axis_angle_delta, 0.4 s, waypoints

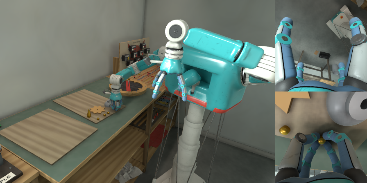R 339 -420 871, 0 -1 -100, -97 23 0, 16, tips 0 -13 123, 14 0 123, 0 16 123, -13 0 123. L 484 125 1242, 0 0 -100, 0 -100 0, 126, tips 0 73 123, 73 0 123, 0 -73 123, -73 0 123. Base. Camera 986 507 1504, -62 -68 -40, -76 65 7

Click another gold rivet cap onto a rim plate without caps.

right position: 0.0 -0.1 0.1; rotation: 0.78 0.58 0.23 0.1; gripper: 0.0; thumb: 0.0 0.5 -0.2; index: -0.7 0.0 -0.3; middle: 0.0 -0.8 -0.3; ring: 0.6 0.0 -0.3
left position: 0.1 -0.1 0.0
base: 0.0 0.0 0.0
